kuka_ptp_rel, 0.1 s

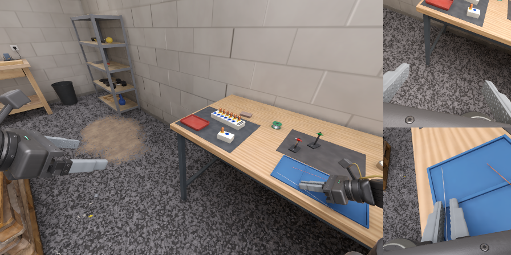R joints 82 120 -112 117 -14 17 -106, 324 -572 840, 75 31 -59, 30 -95 -12, 10. L joints 109 43 -71 134 -65 -2 -45, 472 95 1102, 45 -62 -64, -82 -57 -2, 110. Torso joints 628. Base. Camera 133 -33 1345, 78 -31 -54, -37 -93 0

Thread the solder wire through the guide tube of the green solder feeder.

; hold
